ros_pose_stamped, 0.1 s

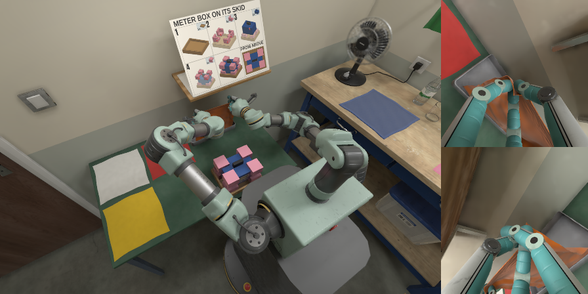R 653 -86 262, 97 -1 -24, -24 0 -97, 17, tips 0 12 140, 1 -15 142, 22 6 134. L 660 107 229, 86 0 -50, 50 0 86, 1, tips 0 7 148, 7 -6 148, -7 -6 148. Base. Camera -51 368 993, 51 -29 -81, -50 -87 0
right_pose: {position: {x: 0.6535, y: -0.0864, z: 0.2622}, orientation: {x: -0.556, y: 0.560, z: -0.438, w: 0.431}}
right_gripper: {position: 0.0166}
right_thumb: {thumb_x: 0.0000, thumb_y: 0.0117, thumb_z: 0.1396}
right_index: {index_x: 0.0006, index_y: -0.0148, index_z: 0.1419}
right_middle: {middle_x: 0.0216, middle_y: 0.0059, middle_z: 0.1342}
left_pose: {position: {x: 0.6602, y: 0.1065, z: 0.2288}, orientation: {x: 0.613, y: 0.613, z: 0.351, w: 0.353}}
left_gripper: {position: 0.0008}
left_thumb: {thumb_x: 0.0000, thumb_y: 0.0068, thumb_z: 0.1477}
left_index: {index_x: 0.0070, index_y: -0.0063, index_z: 0.1481}
left_middle: {middle_x: -0.0066, middle_y: -0.0061, middle_z: 0.1478}
base: {forward: 0.0000, left: 0.0000, turn_left: 0.000}

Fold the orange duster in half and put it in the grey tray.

right_pose: {position: {x: 0.6563, y: -0.0876, z: 0.2569}, orientation: {x: -0.559, y: 0.563, z: -0.434, w: 0.427}}
right_gripper: {position: 0.0421}
right_thumb: {thumb_x: 0.0000, thumb_y: 0.0228, thumb_z: 0.1297}
right_index: {index_x: -0.0301, index_y: -0.0171, index_z: 0.1176}
right_middle: {middle_x: 0.0249, middle_y: -0.0139, middle_z: 0.1221}
left_pose: {position: {x: 0.6619, y: 0.1060, z: 0.2236}, orientation: {x: 0.613, y: 0.615, z: 0.351, w: 0.351}}
left_gripper: {position: 0.0000}
left_thumb: {thumb_x: 0.0000, thumb_y: -0.0041, thumb_z: 0.1423}
left_index: {index_x: -0.0053, index_y: 0.0027, index_z: 0.1401}
left_middle: {middle_x: 0.0057, middle_y: 0.0033, middle_z: 0.1400}
base: {forward: 0.0000, left: 0.0001, turn_left: 0.000}
